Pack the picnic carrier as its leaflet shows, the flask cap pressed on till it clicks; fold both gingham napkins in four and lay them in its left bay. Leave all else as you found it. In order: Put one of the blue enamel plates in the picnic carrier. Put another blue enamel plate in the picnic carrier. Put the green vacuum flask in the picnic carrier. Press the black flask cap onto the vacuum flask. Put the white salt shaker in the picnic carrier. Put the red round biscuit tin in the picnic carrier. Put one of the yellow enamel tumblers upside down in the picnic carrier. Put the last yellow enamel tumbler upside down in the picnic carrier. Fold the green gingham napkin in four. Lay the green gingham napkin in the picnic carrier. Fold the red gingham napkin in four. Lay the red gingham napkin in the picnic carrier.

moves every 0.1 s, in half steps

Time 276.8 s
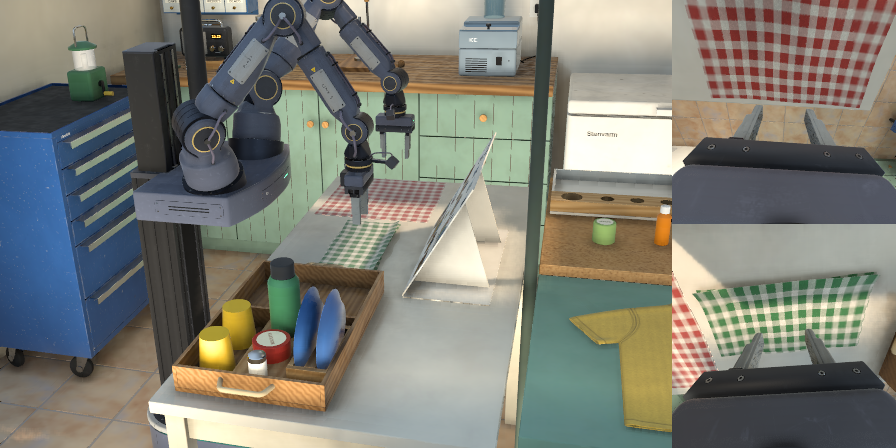C523 R508696720500600500472500404059e469571730 L538693838500600500405500530060e489578861

R500572498
R500564498
R498550499
R496534499
R498522499
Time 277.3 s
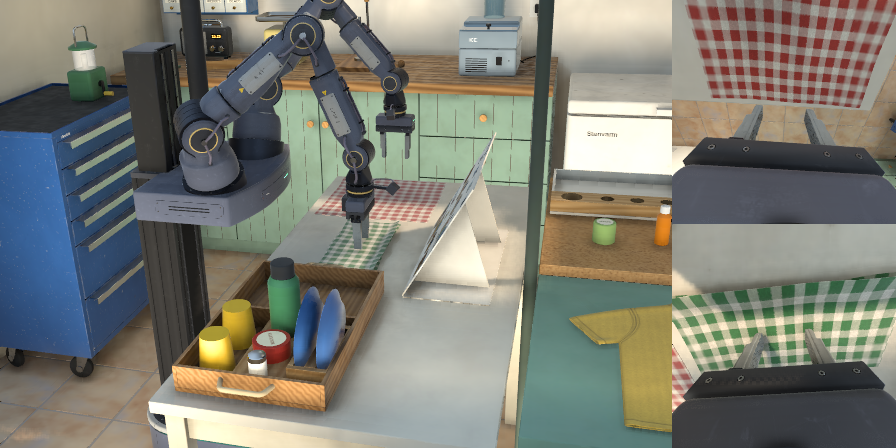C523 R508712719500600500472500404059e478581728 L538693838500600500405500530060e489578861

R498516499
R500510498
hold
L500498498
hold
R498508499500500500490
R498508499500500500490
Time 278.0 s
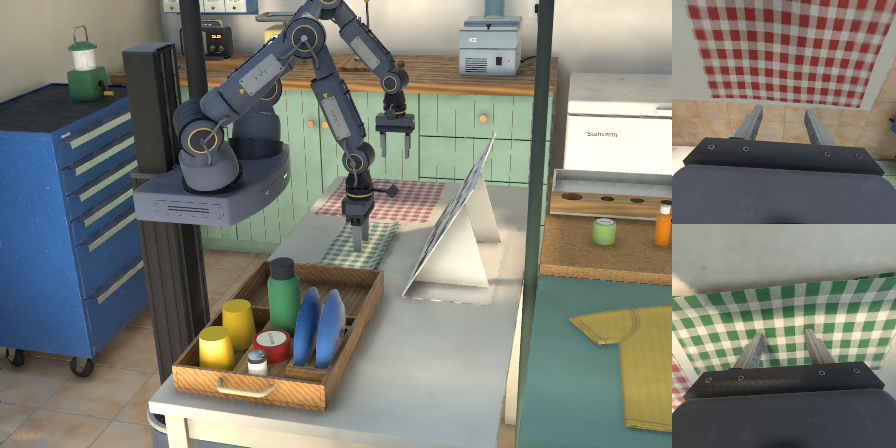C523 R508713719500600500472500404059e479582728 L538693838500600500405500530060e489578861

R498508499500500500490
hold
hold
R498508499500500500490
R498508499500500500490
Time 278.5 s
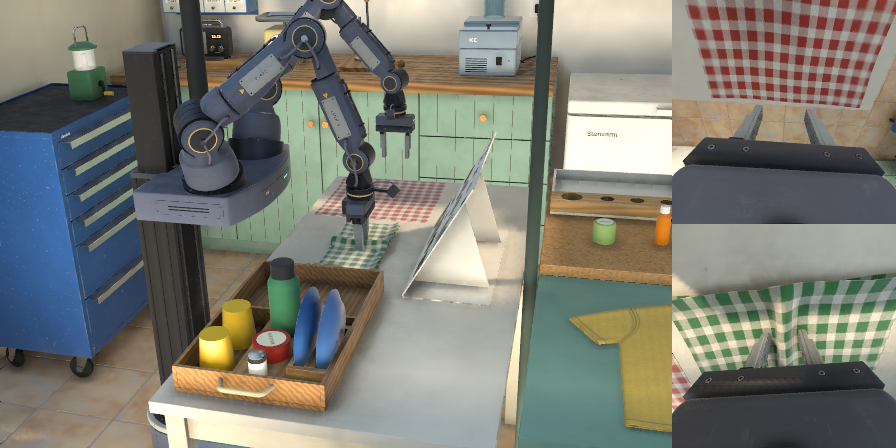C523 R509713719500600500472500404040e479582728 L538693838500600500405500530060e489578861

R496508499500500500490
R496508499500500500490
R496508499500500500490
R496508499500500500490
R496508499500500500490
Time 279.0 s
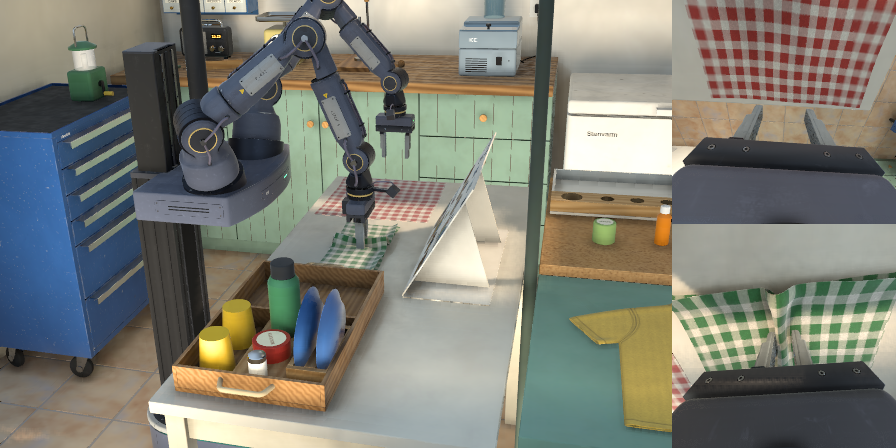C523 R509713720501600500472500404015e479582728 L538693838500600500405500530060e489578861

R496508499500500500490
R496508499500500500494
R496508499500500500494
hold
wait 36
R496486499
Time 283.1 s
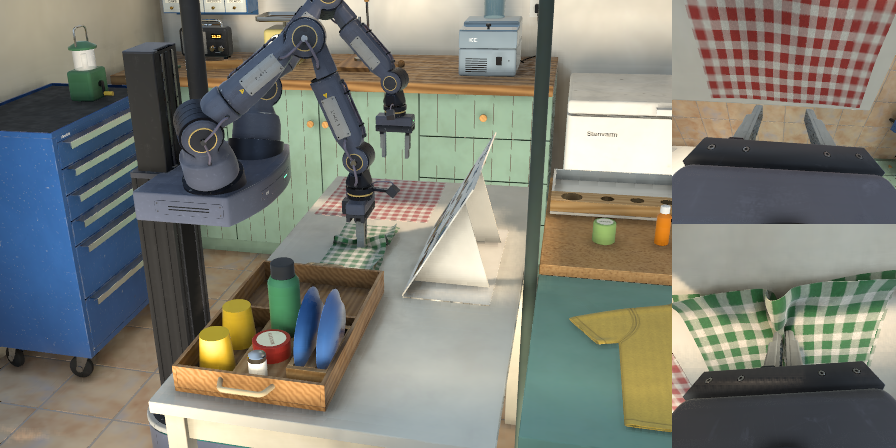C523 R509713720501600500472500404004e479582728 L538693838500600500405500530060e489578861

R496462499
R498430499500500500495
R496408499
R496396499
R495392497500502502500
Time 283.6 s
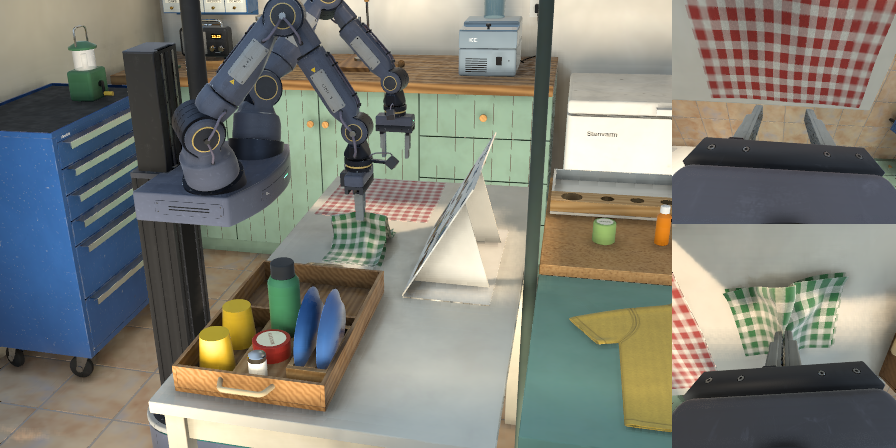C523 R508692719501600500472500404002e467570730 L538693838500600500405500530060e489578861

R488394484499512504500e432448509
R476396471500526506500e432454507
R462416454500542508500
R452436442499556511500
R448450433497562513500
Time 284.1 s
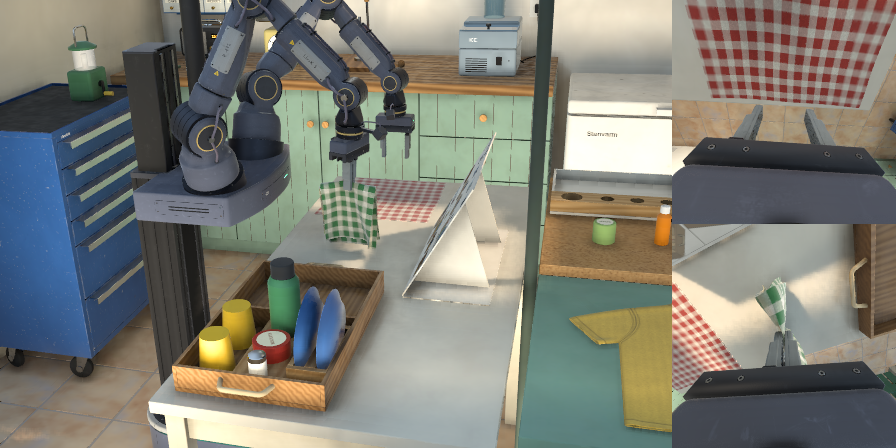C523 R500670709494600500442497418002e451558729 L538693838500600500405500530060e489578861

R446456433497562513500
R441462428497562513500
R435466423497562513500
R432472416495558512500
R428478411495556512500e500498484
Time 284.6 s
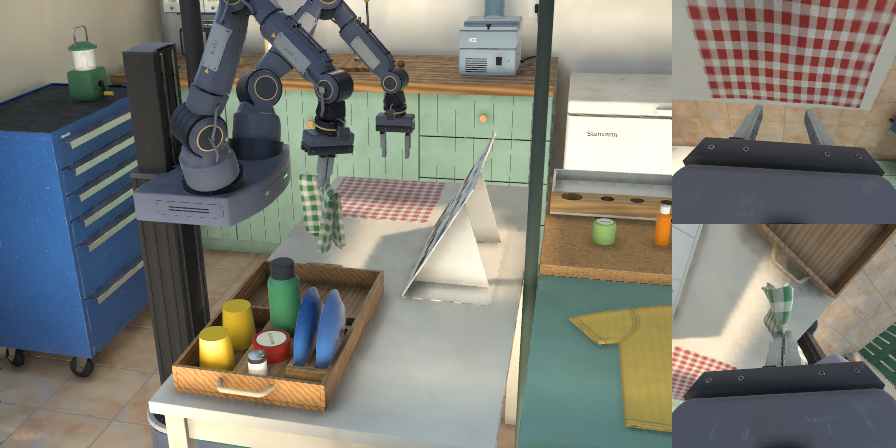C523 R485661689484599503409487461002e445555725 L538693838500600500405500530060e489578861

R427486407495550512500e510504481
R426492403493546512500
R424498402493542512500
R422500404492542510500
R422500404492542510500
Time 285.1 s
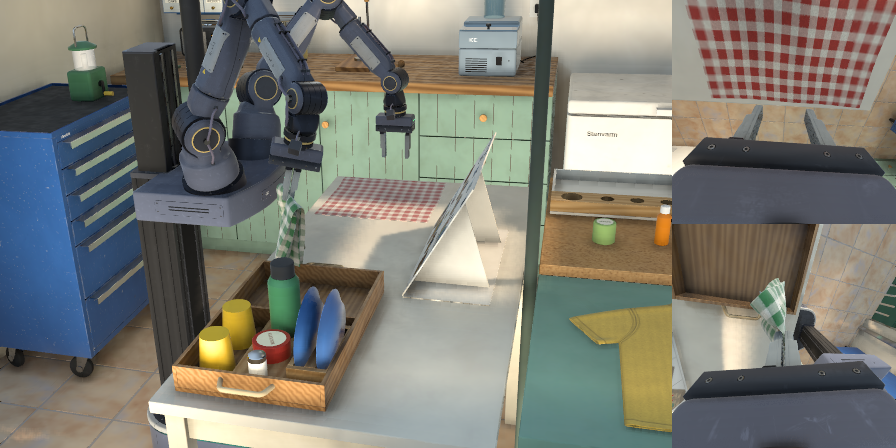C523 R466660664476597506403476501002e448557717 L538693837500600500405500530060e489578861

R427502407492540510500
R435516413492534510500
R447536427494528508500
R473560451497516505500
R499574471499506502500
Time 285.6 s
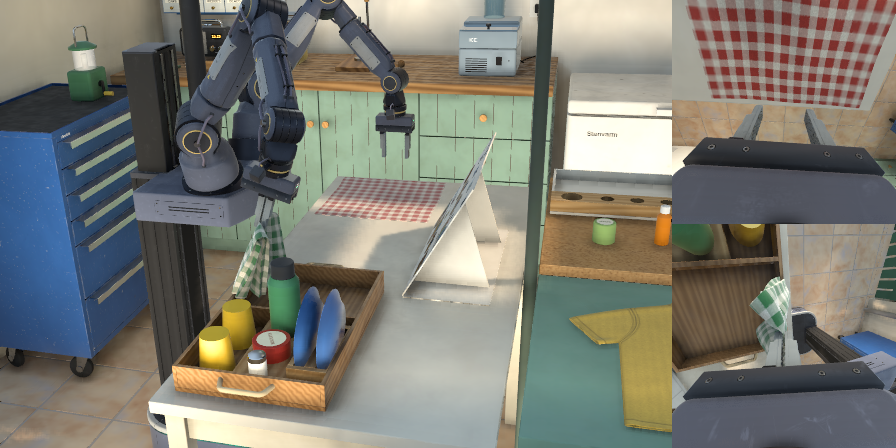C523 R454669645471595509408470526002e457565703 L538693837500600500405500530060e489578861

R530568480500500506500
R553552481502500510500e569566481
R564544482503500512500
R565546482503500512500
R564546482502500510500
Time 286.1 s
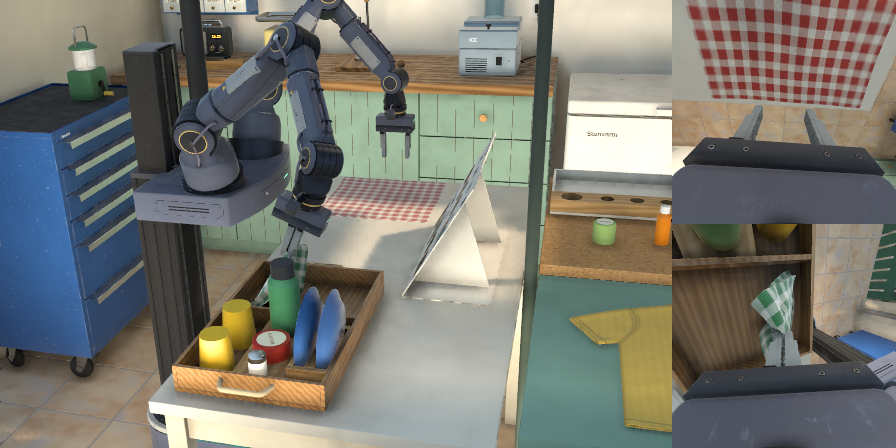C523 R469683640462592511412460525002e474582697 L538693837500600500405500530060e489578861

R561548481502500508500
R559550481502500508500
R560554483504500507500
R560556483503500505500
R555556482501500504500
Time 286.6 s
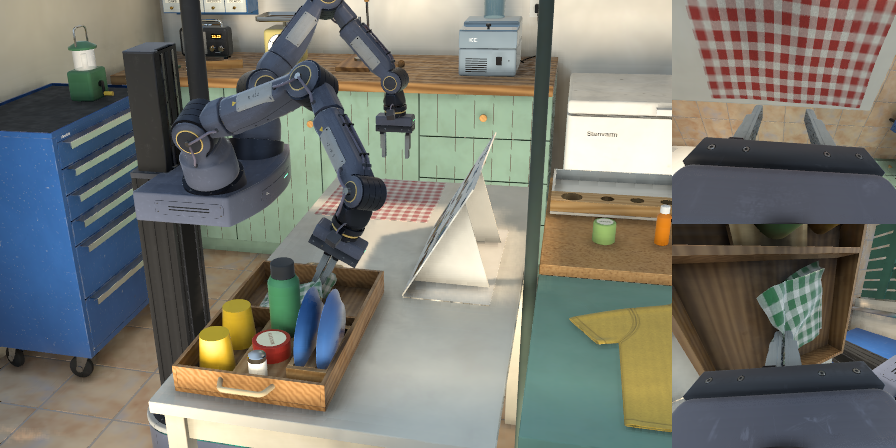C523 R485697636455589513415453524002e483602690 L538693837500600500405500530060e489578861

R554554484501500504500
R550548485
R544536487500500502500
R536524489
R521512495
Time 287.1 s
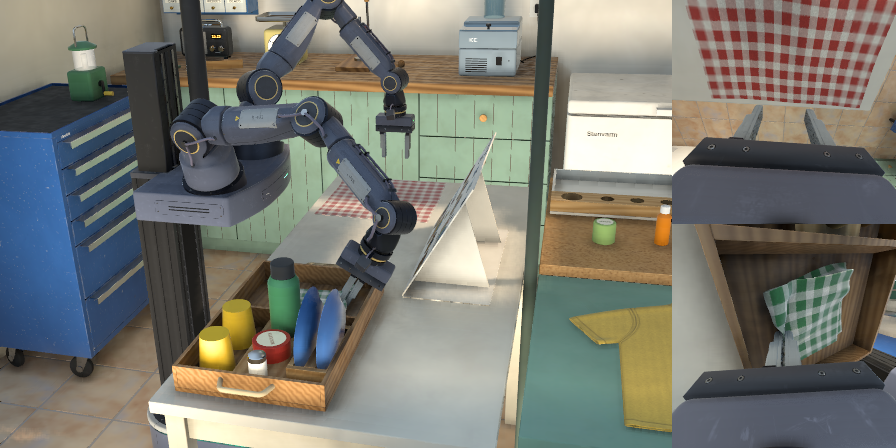C523 R497707632453587514416451524002e485621683 L538693837500600500405500530060e489578861

hold
hold
hold
hold
R498498499500500500515
R498498499500500500514
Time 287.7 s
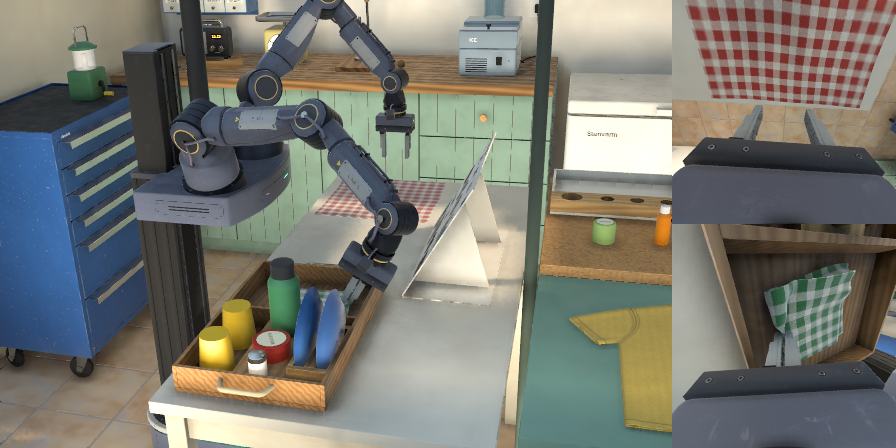C523 R497707632453587514416451524002e485622682 L538693837500600500405500530060e489578861

hold
hold
hold
hold
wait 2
R504478499500500500540
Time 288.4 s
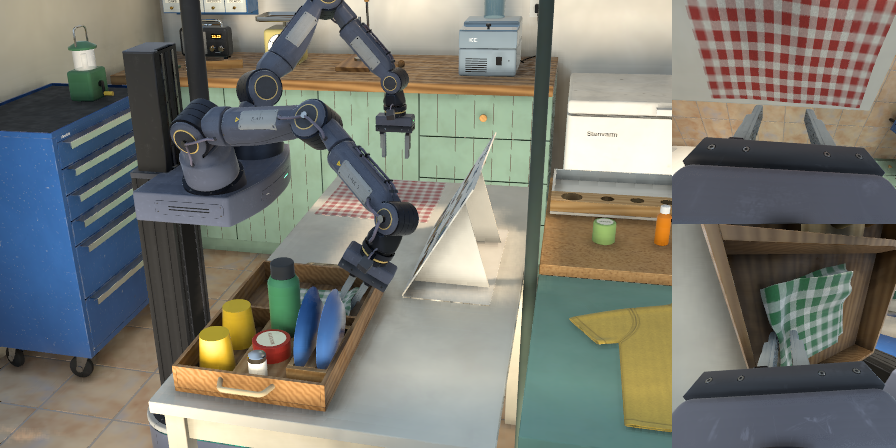C523 R497707632453587514416451524016e485622682 L538693837500600500405500530060e489578861

R512452499500498498540
R516428515503492497540
R516422537507482494540e507436537
R515442566512466491540e512426563
R513472585517452487528e508428574
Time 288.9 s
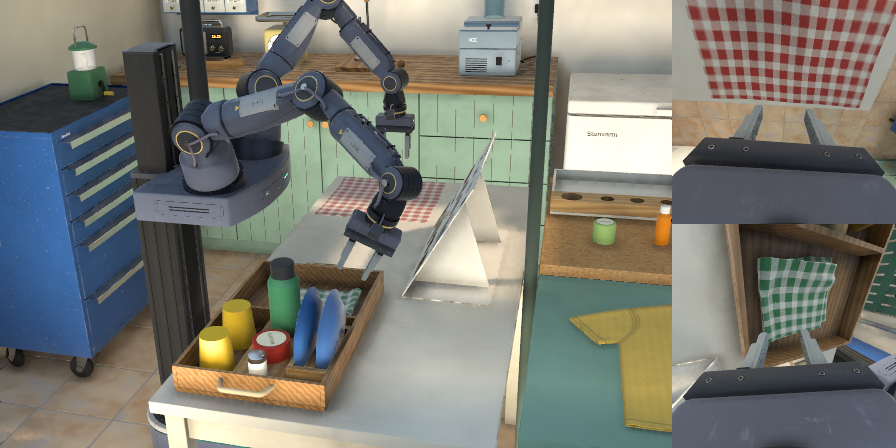C523 R502692642456589511411455505053e485608690 L538693837500600500405500530060e489578861

R511492592519446487500
R511498592519444487500
R511500592519444487500
R511500594519442487500
R511500594519442485500
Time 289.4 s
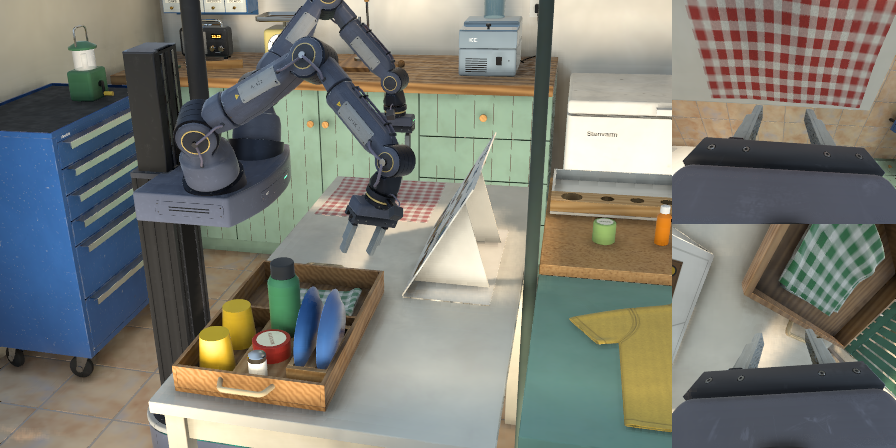C523 R505692666463593506418470452060e483592707 L538693837500600500405500530060e489578861

R512500596519442485500
R511500594519444487500
R512500596519444487500e483466537
R511500594517442487500
R511500594516442488500
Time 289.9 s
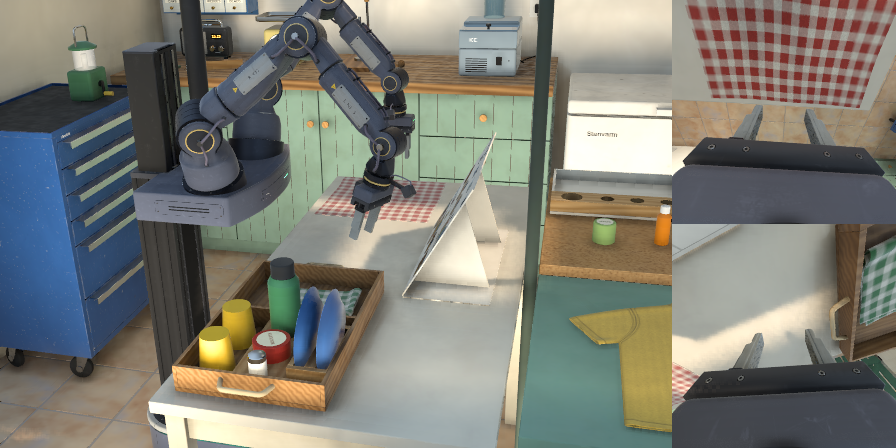C523 R508692692472596504453490413060e478581717 L538693838500600500405500530060e489578861

R511500594516442488500
R511500594516442488500
R509500595512442489500
R509500595510440489500
R511500592510440489500
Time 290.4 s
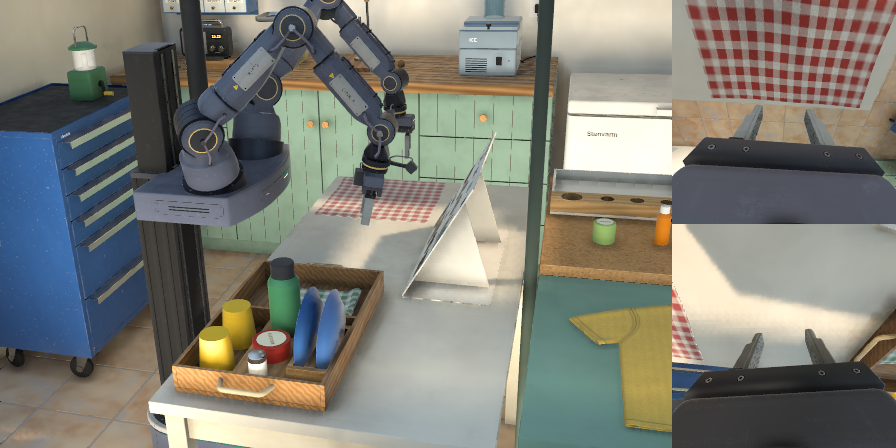C523 R511693717480598502505503400060e473575724 L538693838500600500405500530060e489578861

R511500594508438490500
R511500592506440490500
R511500594506440490500e496500542
R511500592506440490500
R511500594506440490500
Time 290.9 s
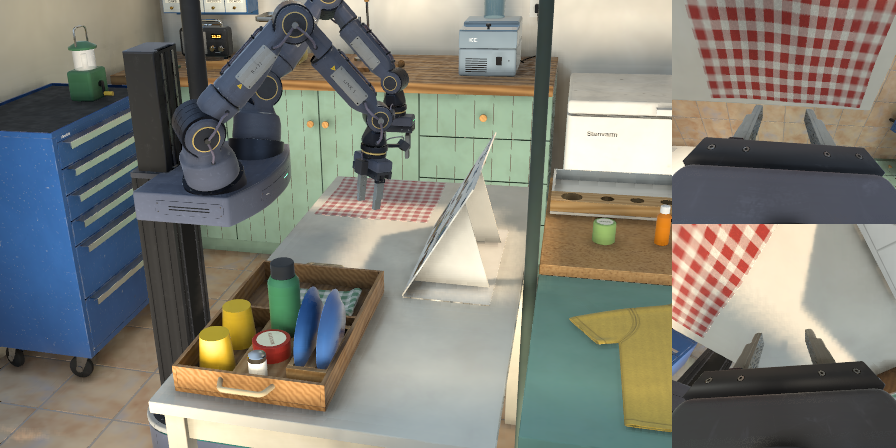C523 R514693742489599498558505418060e471574734 L538693838500600500405500530060e489578861

R511500594506440490500
R511498594506440490500
R511498594506440490500
R510500590505442488500
R508500572504452491500
